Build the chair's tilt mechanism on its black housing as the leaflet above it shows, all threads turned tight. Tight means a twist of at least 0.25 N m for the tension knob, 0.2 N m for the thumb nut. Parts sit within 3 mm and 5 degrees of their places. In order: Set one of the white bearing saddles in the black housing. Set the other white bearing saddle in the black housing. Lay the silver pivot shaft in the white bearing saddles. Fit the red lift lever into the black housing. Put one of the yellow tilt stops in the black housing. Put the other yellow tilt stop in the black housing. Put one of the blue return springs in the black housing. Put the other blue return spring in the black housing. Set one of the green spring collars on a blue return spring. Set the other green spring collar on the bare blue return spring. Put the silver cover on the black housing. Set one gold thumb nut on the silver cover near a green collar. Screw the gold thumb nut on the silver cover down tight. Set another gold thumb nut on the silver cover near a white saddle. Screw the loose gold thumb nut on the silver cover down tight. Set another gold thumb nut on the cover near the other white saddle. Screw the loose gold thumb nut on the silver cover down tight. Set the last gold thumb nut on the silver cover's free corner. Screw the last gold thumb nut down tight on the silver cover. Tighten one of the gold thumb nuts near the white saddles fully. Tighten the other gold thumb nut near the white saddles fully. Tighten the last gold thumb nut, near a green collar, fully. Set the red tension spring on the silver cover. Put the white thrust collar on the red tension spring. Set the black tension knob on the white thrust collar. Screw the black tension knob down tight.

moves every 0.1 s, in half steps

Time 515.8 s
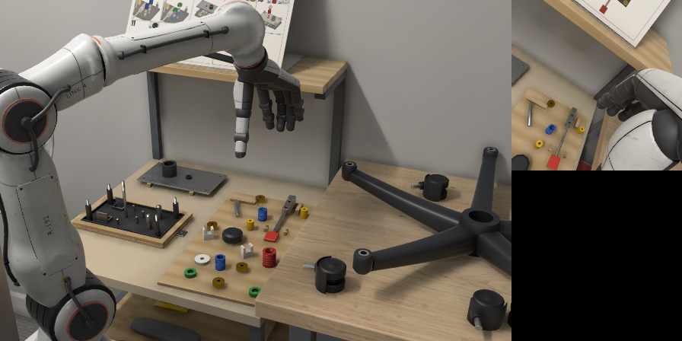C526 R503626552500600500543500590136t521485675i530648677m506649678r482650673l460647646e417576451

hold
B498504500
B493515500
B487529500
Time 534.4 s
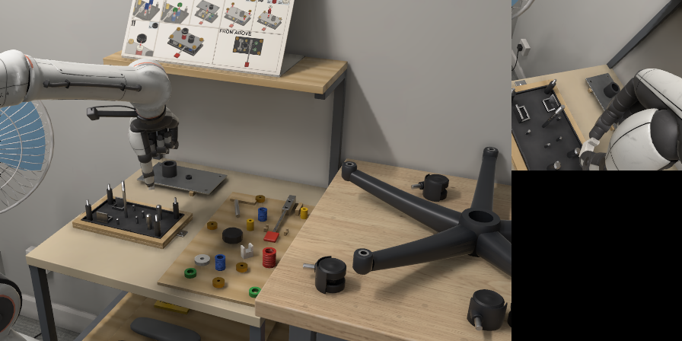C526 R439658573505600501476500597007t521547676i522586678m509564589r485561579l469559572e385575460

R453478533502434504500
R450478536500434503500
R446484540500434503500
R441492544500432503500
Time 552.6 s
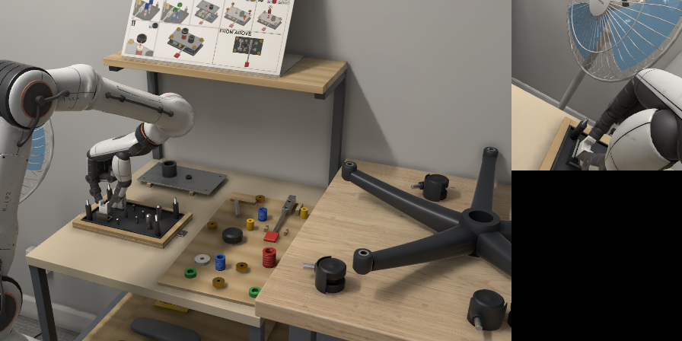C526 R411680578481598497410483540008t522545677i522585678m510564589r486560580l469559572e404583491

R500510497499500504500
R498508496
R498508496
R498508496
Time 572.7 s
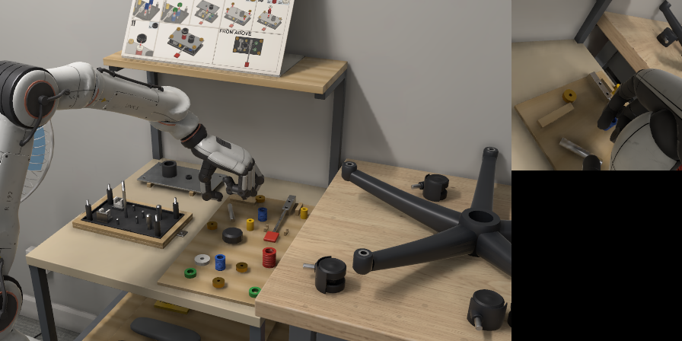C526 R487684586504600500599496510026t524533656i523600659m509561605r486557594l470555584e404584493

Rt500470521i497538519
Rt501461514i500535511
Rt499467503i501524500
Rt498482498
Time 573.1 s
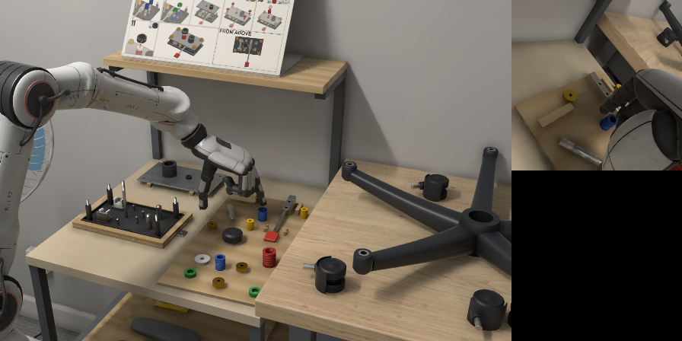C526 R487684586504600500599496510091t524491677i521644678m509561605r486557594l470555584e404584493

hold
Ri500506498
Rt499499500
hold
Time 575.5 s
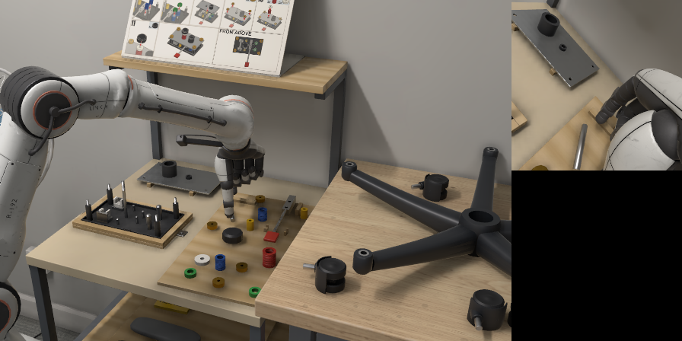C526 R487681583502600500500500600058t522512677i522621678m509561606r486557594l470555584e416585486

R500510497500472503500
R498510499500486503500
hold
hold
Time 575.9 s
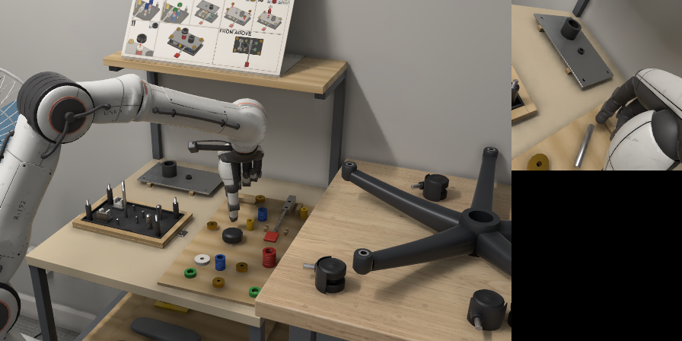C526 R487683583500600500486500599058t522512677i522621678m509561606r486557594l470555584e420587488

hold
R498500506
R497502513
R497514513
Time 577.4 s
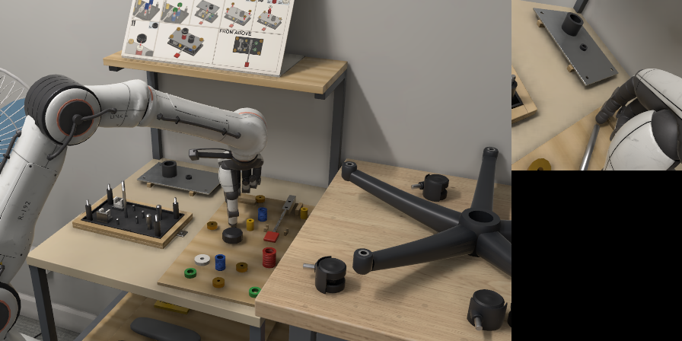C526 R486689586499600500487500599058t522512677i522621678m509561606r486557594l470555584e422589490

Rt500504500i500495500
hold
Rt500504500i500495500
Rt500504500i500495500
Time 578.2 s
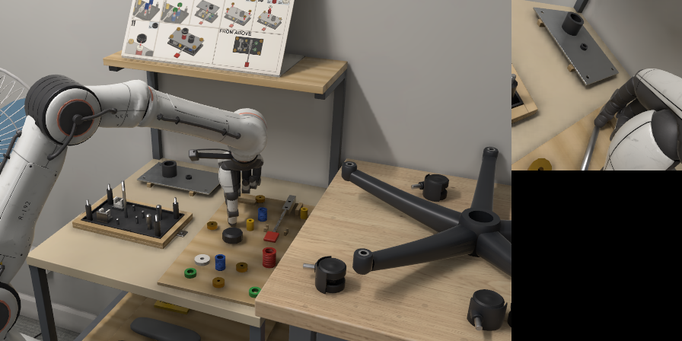C526 R486689586499600500487500599048t522517677i521613678m509561606r486557594l470555584e422589491

Rt500506499i501493499m500500496r500501497l500501497
R498502499t500510499i501489499m500499495r500500496l501500496
Rm500500495r500500496l501501496
Rt500512499i501490499m500500495r500500496l501501496
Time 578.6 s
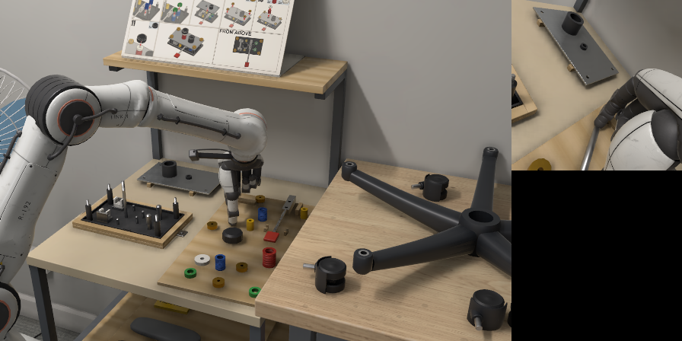C526 R486689586499600500487500599047t522518677i521611678m509561601r486557590l470556581e422590491

R500500497i501490499m500500495r500500496
Rm500500496r500501496l500501497
Ri501489499m500500496r500501496l500501497
Rm500500496r500501496l500501497
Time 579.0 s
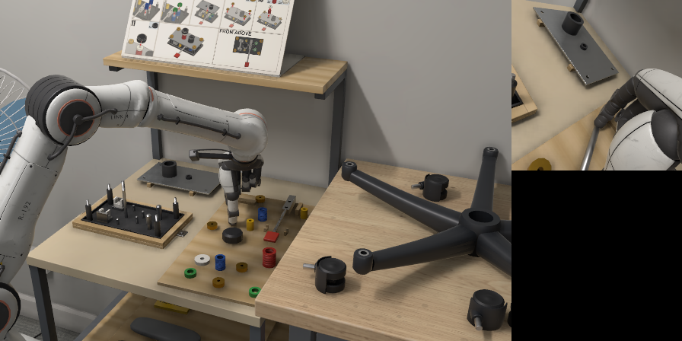C526 R486689586499600500487500599047t522518676i521611678m509561595r486558585l470558576e422590491

Rm500500496r499501496l500501497
R498494499
R498486499m500502498r499502498l500501498
R490478499
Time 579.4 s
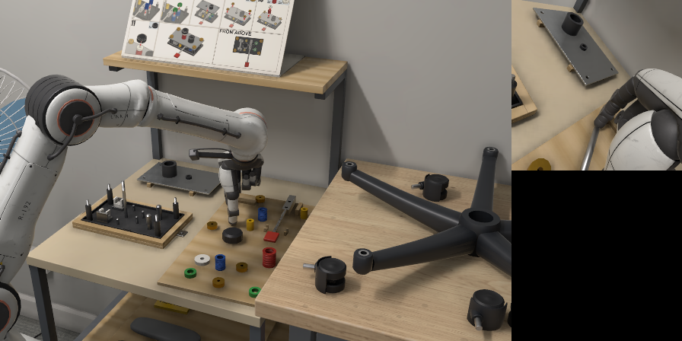C526 R486688586499600500487500599047t521518676i521611678m509562591r486559581l469559573e422589490

R473474498500502497500
R447470496500506494500m500501499r500502499
R420458497501512493500
R402448499499516492500
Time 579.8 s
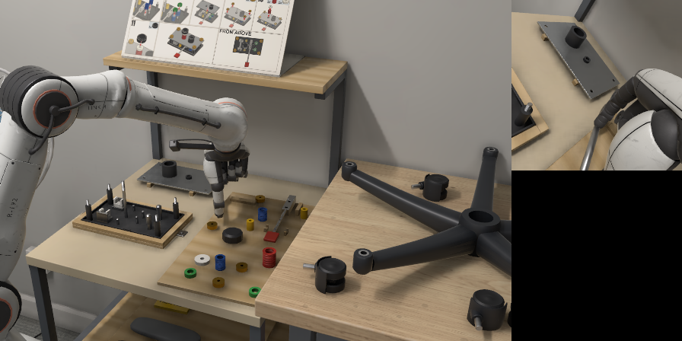C526 R476682585503600501492500600048t521518676i521611678m509564589r486561580l469559572e411583485

R395446498499520489500
R395448498499522489500
R405450496498520487500
R411454499498520487500
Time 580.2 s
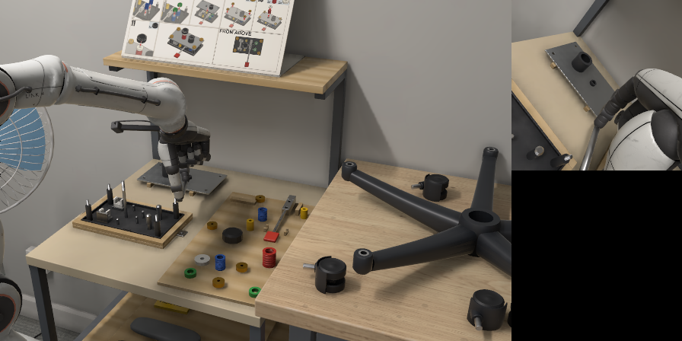C526 R455671585512599499508500600048t521518676i521611678m509564589r486561580l469559572e392576471

R412458500498520490500
R415462500497520492500
R412466497497520492500
R408474499495518490500
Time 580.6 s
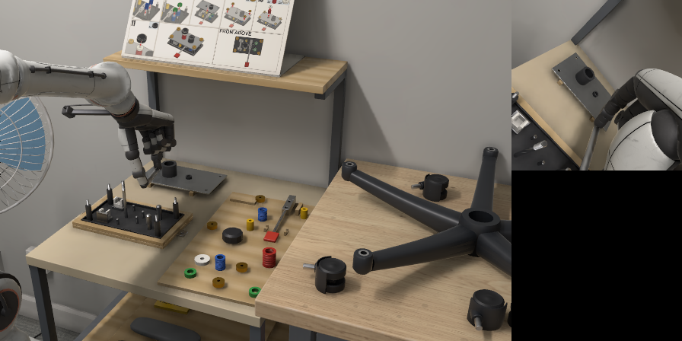C526 R436662585519598496523500597048t521518676i521611678m509564589r486561580l469559572e384575460

R402488499495518490500
R402516499497518492500
R413548499497514495500
R446574501497508497500
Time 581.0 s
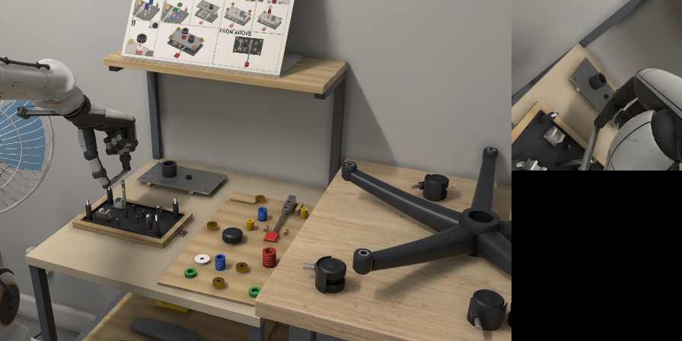C526 R415665585525596491534499594048t521518676i521611678m509564589r486561580l469559572e384575458

R476582500498504499500t502511499
R494566498
R500540497
R501516498
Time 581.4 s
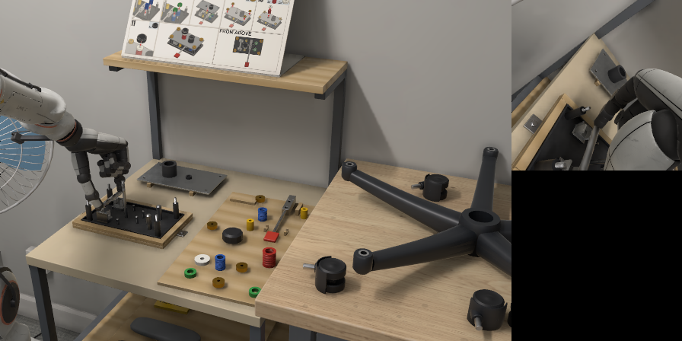C526 R412679585526596490536500593048t523519676i521611678m509564589r486561580l469559572e384575463

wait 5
R501498498
hold
hold
hold
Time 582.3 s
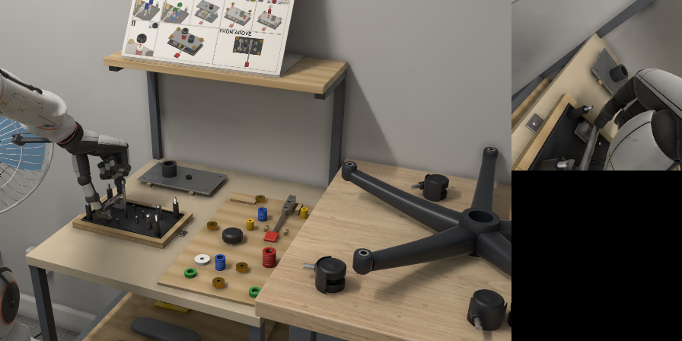C526 R412680585526596490536500593048t523519676i521611678m509564589r486561580l469559572e384575463

R502502501497504500500t499511499
R499506504496506502500
R500508503
R500506500500502500500
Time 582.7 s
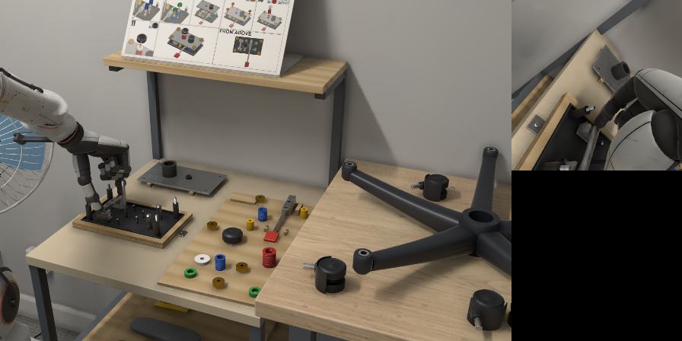C526 R412681585525596488538502592048t522519676i521611678m509564589r486561580l469559572e384575466

R501506498
R501508498
R501508498
R500506497
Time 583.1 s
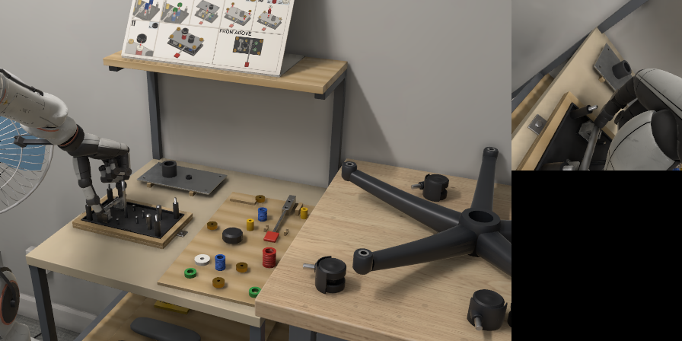C526 R412682586525596488539501592048t521518676i521611678m509564589r486561580l469559572e384575467

R501498498
R501498498
hold
hold
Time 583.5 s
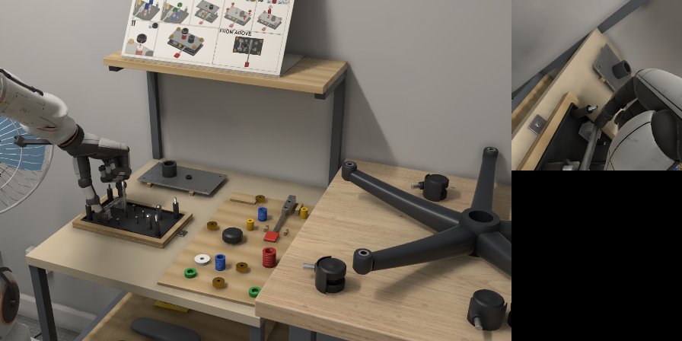C526 R412682586525596488539502592048t521518676i521611678m509564589r486561580l469559572e384575467

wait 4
Rt501507500i500493500
R500500497t500502500i500498500
Rt500499500i500501500
Rt500499500
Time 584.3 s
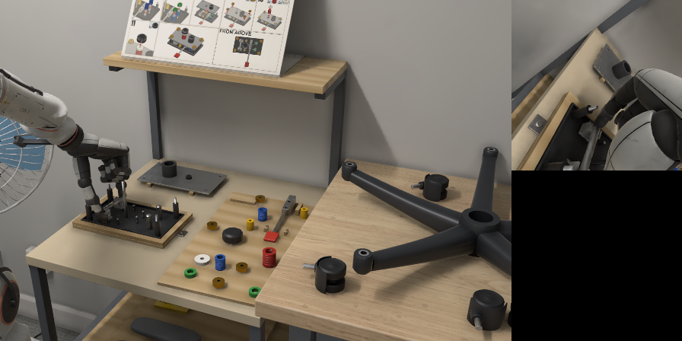C526 R412682585525596488539501592049t521517677i521612678m509564589r486561580l469559572e384575467

Rt500498500i500502500
Rt500497500i500503500
Rt500494500i500507500m500499504r500499502l500499502
Rt500496500m500498509r500500505l501496504
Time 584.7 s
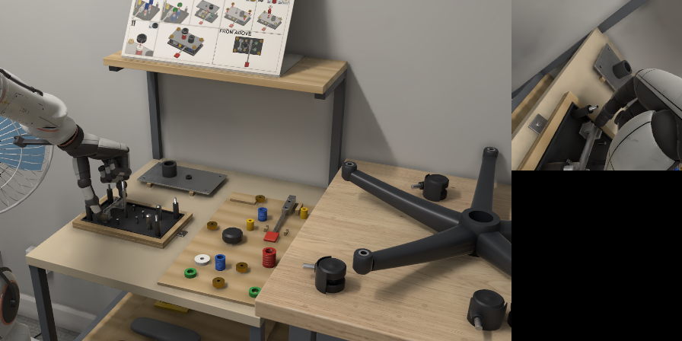C526 R412683585525596488539502592055t521514677i521616678m509563590r486561580l469559573e384575467

Rt500499500i500503500m500497511r500499506l500499506
Rt500501500m500500509r500499504l501499504
Rm500501506r500496506
Rt500501500m500501504r500497505l500500502
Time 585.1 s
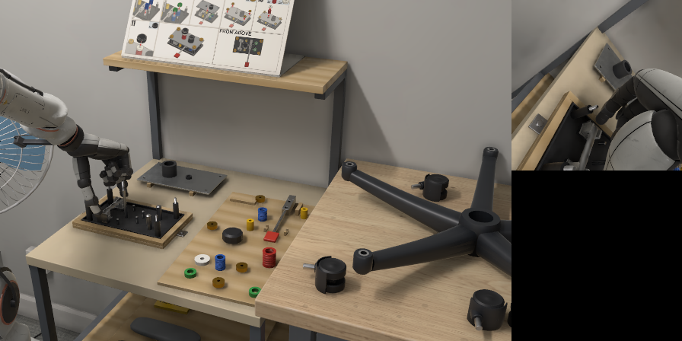C526 R412683585525596488539502592056t521513676i521619678m509562603r486559587l469557579e384575467

Rr500498505l500500502
Rr500500503l500500502
Rm500500501r500500503l501500502
R501494498l501500502
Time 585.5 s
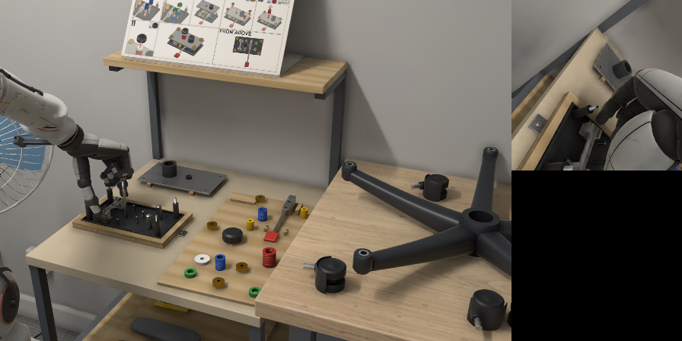C526 R412682585525596488539502592056t521513676i521619678m509562605r486557593l469557581e384575467

R501482498l500500502
R501470498t500504500i500496500l501499503
R500460500t500510500i500490500
R504450498499502502500t500512500i500488500
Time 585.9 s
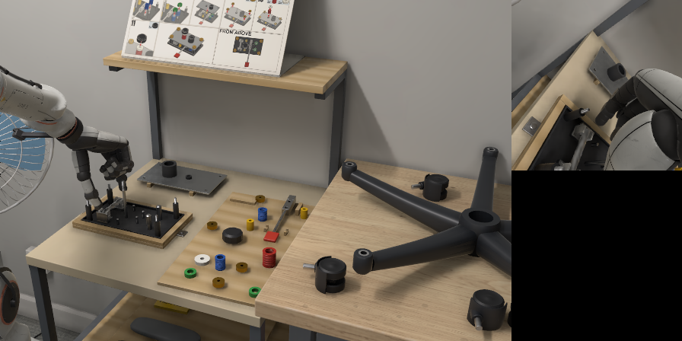C526 R412677585525596488539501592049t521518677i521615678m509562605r486557594l470556584e384575464

R523430499500506503500t500511500i500488500
R547418498502512504500t500510500i500489500
R579436495503522505500t500509500i500495500
R605462496505532507500t500502500i500495500
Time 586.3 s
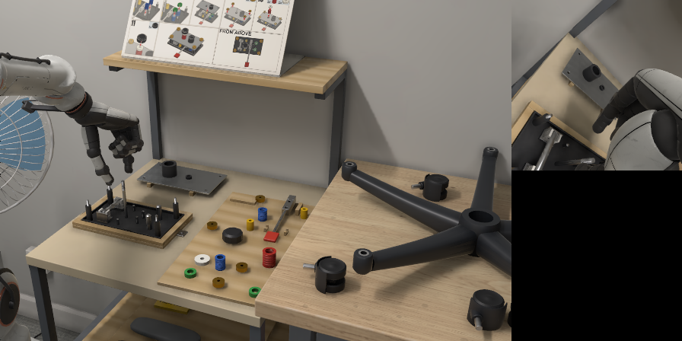C526 R421662585521597487547502588029t521531677i521601678m509562605r486557594l470556585e384575461

R619484495506540508500t500503500
R619498495509544508500i501495499m500500499r500500499l500500499
R622506495513550506500t501500500i500499500m499500500l500499500
R620512493513552506500t500501500l500499500
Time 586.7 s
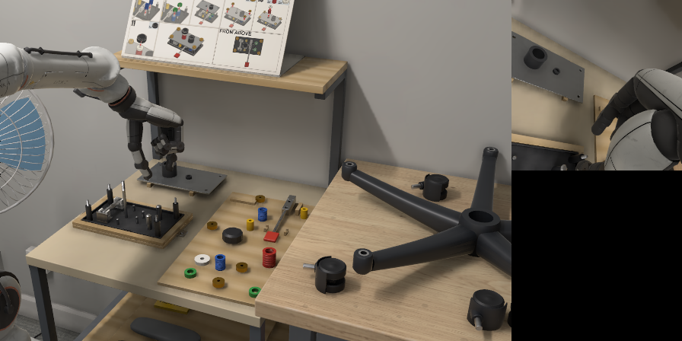C526 R446661585509599489573501568025t521534677i522598678m509562605r486557594l470555584e387575469

R616518492513554503500m500500501l500500501
R619520492514556502500
R619518492516556500500
R616518490520556499500
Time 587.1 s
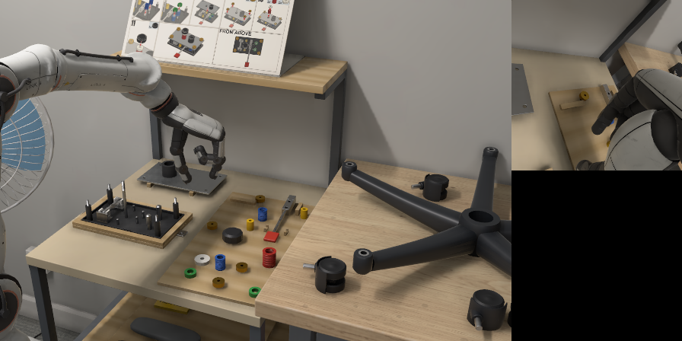C526 R471664584501600498594500533025t521534677i521599678m509562605r486557593l470555585e395578479

R607518487531552492500
R607520484543550487500
R605520483546546487500
R607524484543544490500
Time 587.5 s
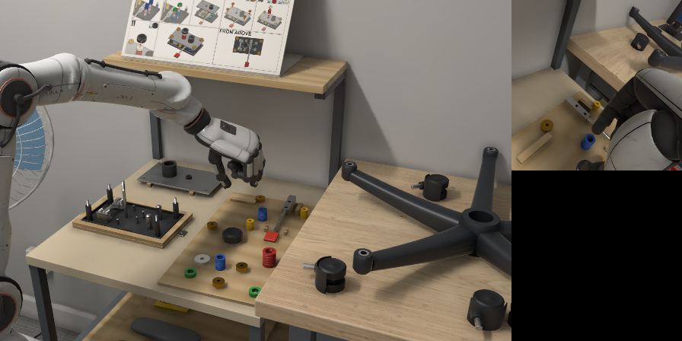C526 R495668583508597524600492496025t521534677i521599678m509562605r486557593l470555585e400579482

R608532489532540494500
R599538493514534499500
R575540502486524507500
R543538508468514512500
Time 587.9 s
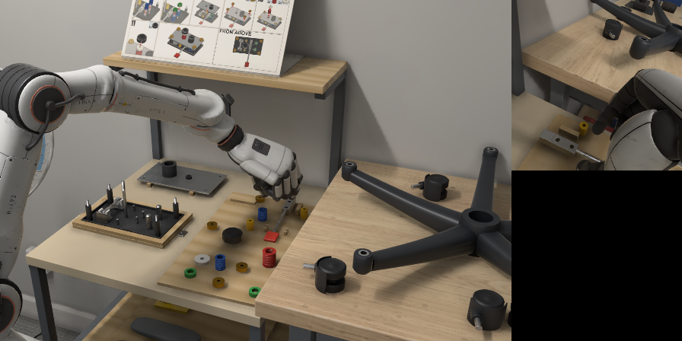C526 R516676582514594530596495471025t521534677i521599678m509562605r486557593l470555585e411586492

R515532510470506511500
R502522507478502507500
hold
R498500499497500500500
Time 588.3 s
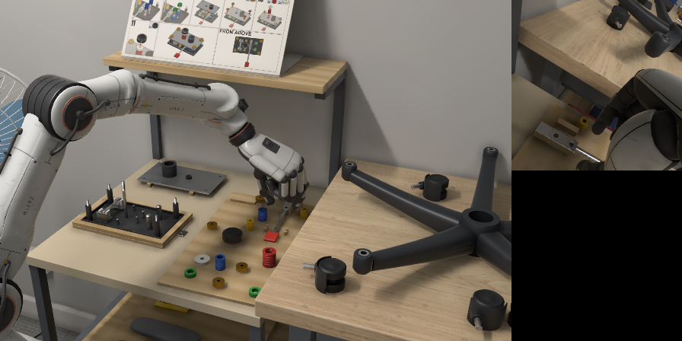C526 R518681583509599513595496469025t521534677i521599678m509562605r486557593l470555585e417592501

hold
hold
Rt500504500i500495500
Rt500505500i500494500
Rt500505500i500494500
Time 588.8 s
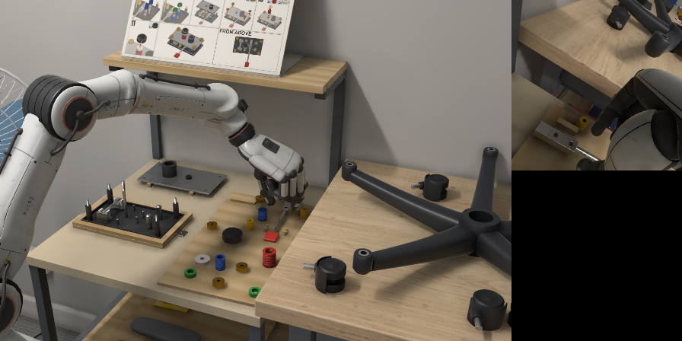C526 R518681582509599513595496469020t521537677i522595678m509562605r486557593l470555585e417592501

Rt500504500i500494500
Rt500504500
Rt500501499i500497499l500500499
Rt500505499i500494498m500500498r500501499l500500498
